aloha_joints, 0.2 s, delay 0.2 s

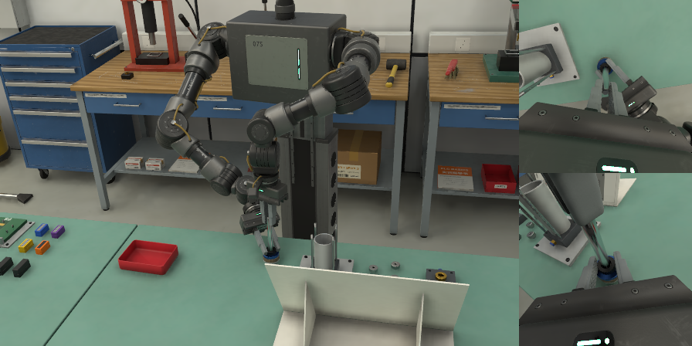R joints 61 4 -121 82 17 -38 -99, 532 137 42, 60 63 -50, 73 -69 0, 30. L joints 94 15 -115 92 -66 3 154, 531 136 142, 0 0 -100, -22 -98 0, 13. Torso joints 802. Camera 1760 750 1018, -79 -41 -47, -43 90 -6
[1.638, 0.268, -2.001, 1.607, -1.156, 0.050, 2.687, 0.12, 1.060, 0.063, -2.111, 1.423, 0.296, -0.664, -1.726, 0.27, 0.802]

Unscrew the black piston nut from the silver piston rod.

[1.711, 0.231, -2.138, 1.627, -1.030, 0.110, 1.812, 0.00, 1.059, 0.063, -2.111, 1.423, 0.295, -0.664, -1.726, 0.00, 0.803]
